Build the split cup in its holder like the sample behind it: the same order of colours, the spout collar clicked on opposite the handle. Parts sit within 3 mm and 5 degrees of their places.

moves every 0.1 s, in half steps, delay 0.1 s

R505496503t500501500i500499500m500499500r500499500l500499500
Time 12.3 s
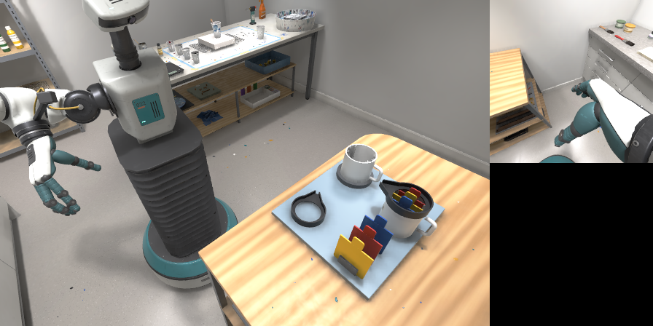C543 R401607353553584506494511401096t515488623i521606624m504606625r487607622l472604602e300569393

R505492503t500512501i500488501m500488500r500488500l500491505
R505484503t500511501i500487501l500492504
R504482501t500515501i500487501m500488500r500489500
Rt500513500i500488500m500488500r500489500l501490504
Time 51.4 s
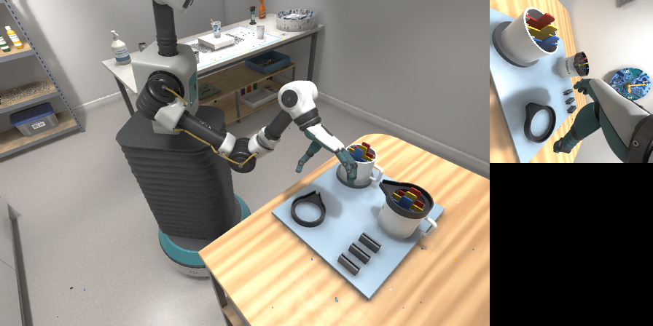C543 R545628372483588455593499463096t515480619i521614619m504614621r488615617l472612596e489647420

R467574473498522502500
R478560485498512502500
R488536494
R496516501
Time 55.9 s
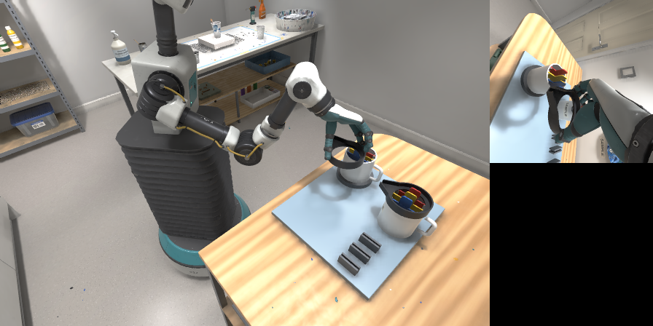C543 R564618388515587452595500532092t515491624i521598625m504598625r487589622l472590609e496638422

R552498548502460498500
R549510544500462498500
R544522539500466498500
R529532528500478500500
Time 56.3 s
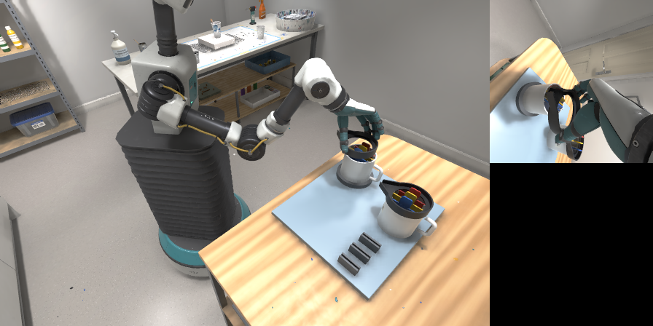C543 R576618397528587458583500556092t515491624i522598625m504598625r488589622l472590609e498634423

R514534515502488500500
R501522506
R498510502
hold
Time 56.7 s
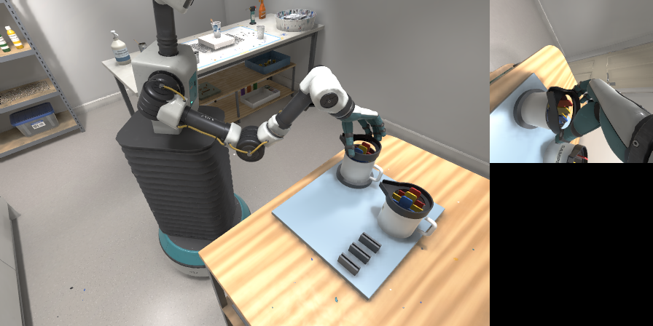C543 R580625401532587462576500565092t515491624i522598625m504598625r488589622l472590609e497636424

hold
hold
R499504504498500500500
R501510504497502503500
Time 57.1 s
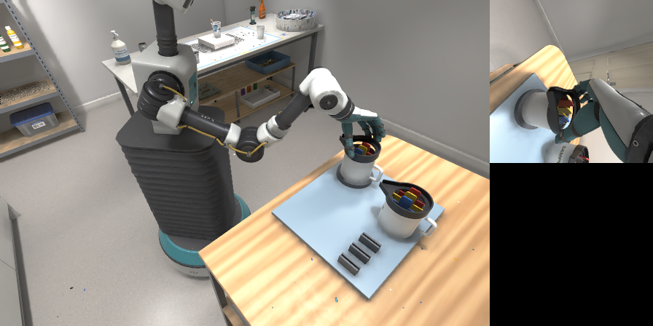C543 R580625401532587462576500565092t515491624i522598625m504598625r488589622l472590609e497637424

R501516504
R498514502
R498516502
R500518500t501557498i498463498m501479499
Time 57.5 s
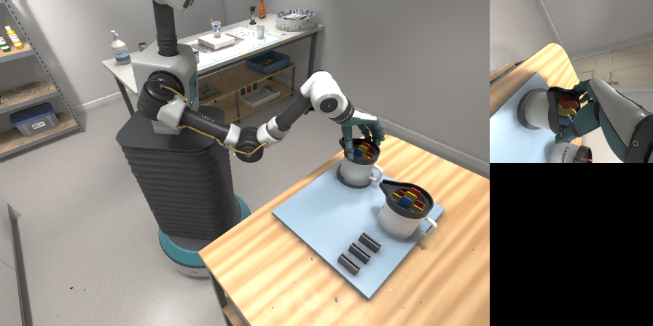C543 R580629401531587461577502564092t515491624i522598625m504598625r488589622l472590609e496638425

R500522500
R502528498
R503532495
R503534495t506561497i500464498m501480499
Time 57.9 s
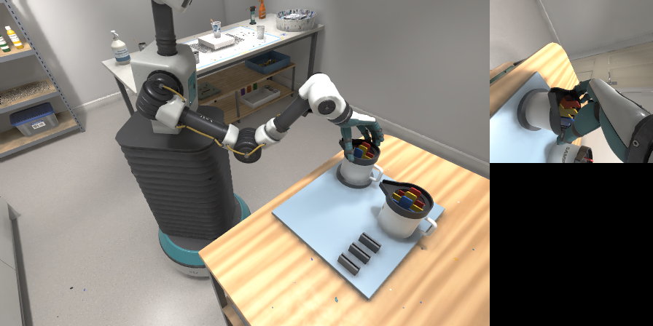C543 R580630401533586460577500564092t511491623i521597625m503598625r487589622l472590609e495639425

hold
R503530495
R503518497
R500504500
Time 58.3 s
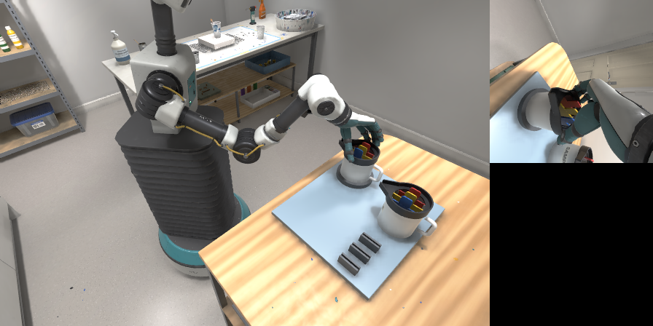C543 R580630401533586460577500564092t511491623i521597625m503598625r487589622l472590609e495640425

R500494502
R498486502
R497486503
R495486503t502560497
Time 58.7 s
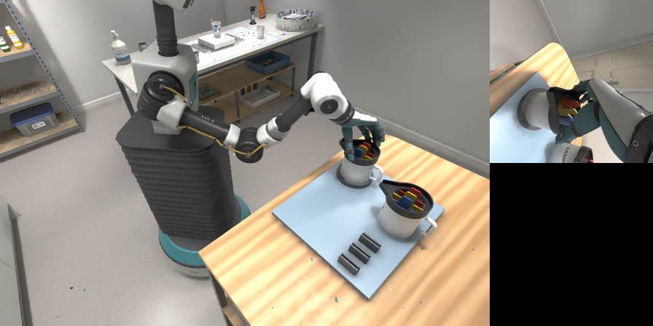C543 R581629401531587461577502564092t514491624i522598625m504598625r488588622l472590609e496638425

hold
Rt500560497
hold
hold
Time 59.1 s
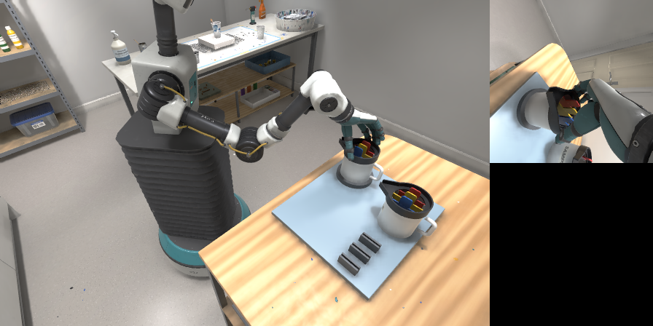C543 R580628401531587461577502564092t514491624i522598625m504598625r488589622l472590609e496638425

R498500502500504500500
R498504502500506500500t499546501i499472500m500485499r500495500
Rt500515503i500491501m500495500r500498500
R498500502t501499499i500501500m500501500r500501500l500501500
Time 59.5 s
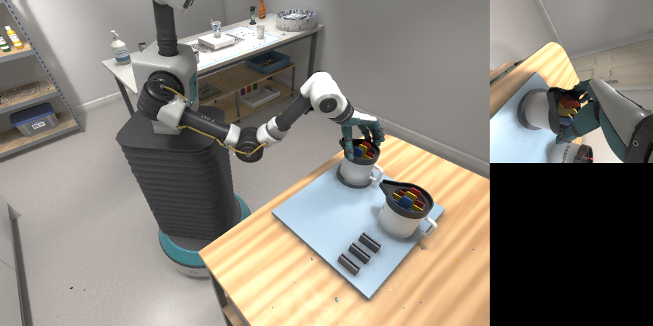C543 R580629401530587460578501562092t513491624i522598625m504599625r488589622l472590609e496638425

Rt501497498i500503500m500503500r500503500
Rt500495497i500505500m500505500r500506500l500504499
Rt500486493i500521491m500516494r500527494l500520489
Rt500482491i499519491m500518492r500524494l500525485
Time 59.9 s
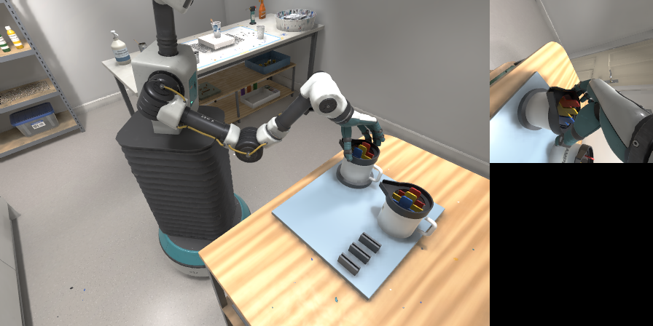C543 R580629401530587460578501562096t514487621i522603624m504603625r488593622l472593608e496638426

Rt499489494i499513493
Rt501498498i499503498r500509495
R497496503500502500500i500499500
Rt501502501
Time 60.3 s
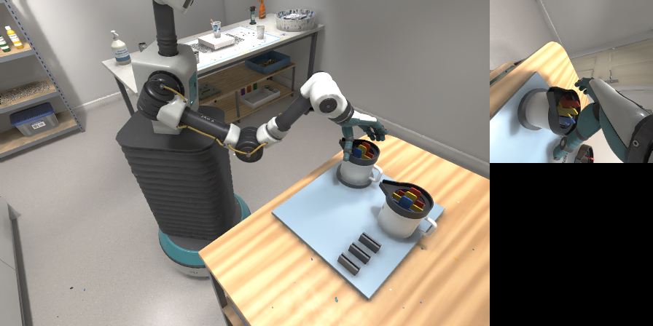C543 R581629401530587460578501562096t514474615i521620616m504620617r488617615l472615595e496638426

hold
hold
hold
R498474502
R499448506
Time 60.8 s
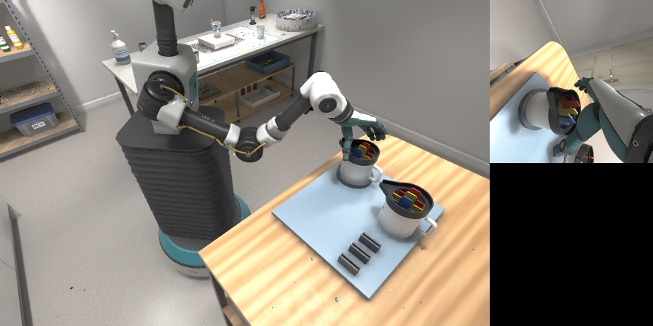C543 R580629401529587460579501561096t515475616i521619616m504620617r487620613l472615594e496638426

R501418524500500500500
R504408542502500502500
R503404557503500503500
R503412559503500503500
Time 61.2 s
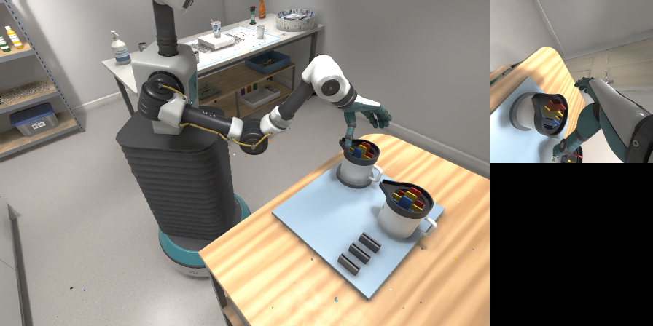C543 R581616405529587461579501561096t515475616i521619616m504620617r488620613l472615594e501629428

R503430551
R502452536502500502500
R498476519
R498488509
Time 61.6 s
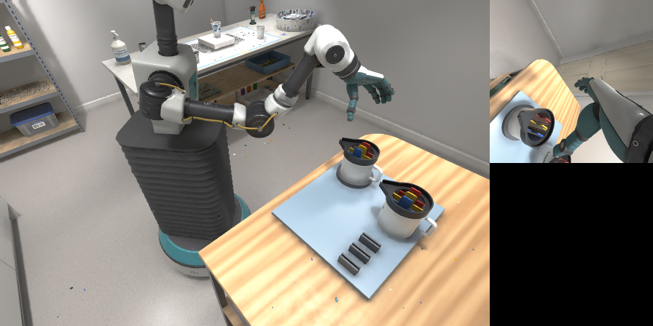C543 R582603415527588462579502561096t515475616i521619616m504620617r488620613l472615594e505618434

hold
hold
hold
hold
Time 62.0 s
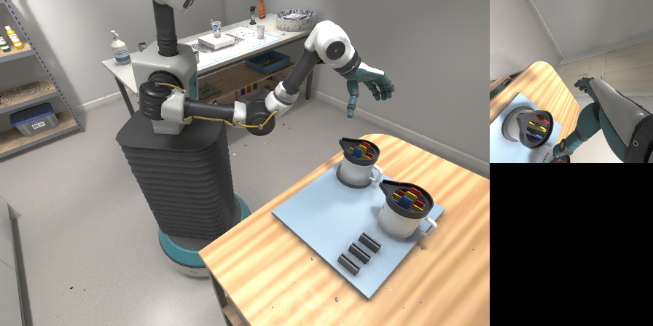C543 R582602415527589462579502561096t515475616i521619616m504620617r488620613l472615594e505617435

hold
hold
hold
hold
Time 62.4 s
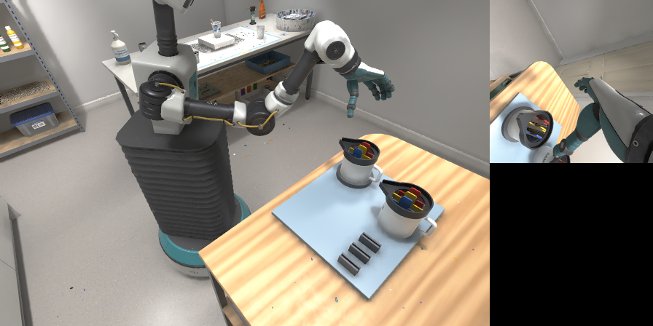C543 R582602416527589462579502561096t515475616i521619616m504620617r488620613l472615594e505617435

done
